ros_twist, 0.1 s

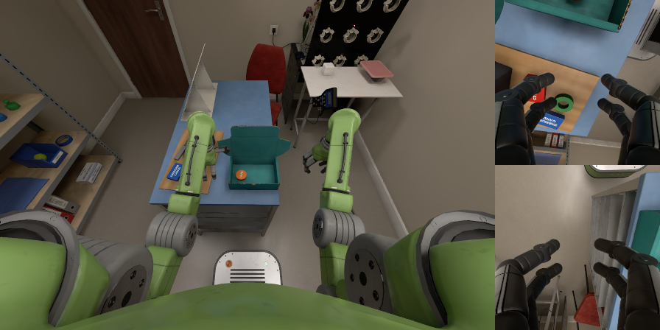R 473 -287 971, 0 0 -100, 0 100 0, 43, tips 18 -30 146, 18 30 146, -18 30 146, -18 -30 146. L 467 166 958, -3 9 -100, -98 -20 1, 59, tips 19 37 147, 18 -38 147, -18 -37 146, -18 37 146. Base. Head 0 57. Camera 102 0 1567, 54 0 -84, 0 -100 0

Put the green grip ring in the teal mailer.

right_twist: {linear: {x: 0.000, y: 0.000, z: 0.000}, angular: {x: 0.00, y: 0.00, z: 0.00}}
right_gripper: {position: 0.043}
right_thumb: {thumb_x: 0.000, thumb_y: 0.000, thumb_z: 0.000}
right_index: {index_x: 0.000, index_y: 0.000, index_z: 0.000}
right_middle: {middle_x: 0.000, middle_y: 0.000, middle_z: 0.000}
right_ring: {ring_x: 0.000, ring_y: 0.000, ring_z: 0.000}
left_twist: {linear: {x: 0.012, y: 0.072, z: 0.000}, angular: {x: -0.04, y: 0.00, z: -0.68}}
left_gripper: {position: 0.060}
left_thumb: {thumb_x: 0.000, thumb_y: 0.000, thumb_z: 0.000}
left_index: {index_x: 0.000, index_y: 0.000, index_z: 0.000}
left_middle: {middle_x: 0.000, middle_y: 0.000, middle_z: 0.000}
left_ring: {ring_x: 0.000, ring_y: 0.000, ring_z: 0.000}
cmd_vel: {linear: {x: 0.000, y: 0.000}, angular: {z: 0.00}}
head: {pan: 0.00, tilt: 0.00}
